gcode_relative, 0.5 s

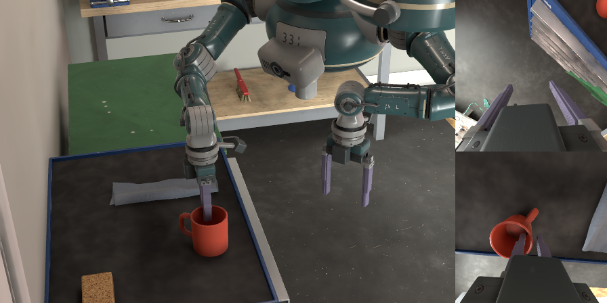R 408 -73 71, -1 0 -100, -71 -71 0, 23. L 255 186 120, 0 0 -100, 0 -100 0, 80. Camera 1491 765 1036, -70 -50 -51, -56 83 -3

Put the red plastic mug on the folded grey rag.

T1 G91 G1 X0.0 Y0.0 Z0.0 A0.0 B0.0 C0.0 S9.9
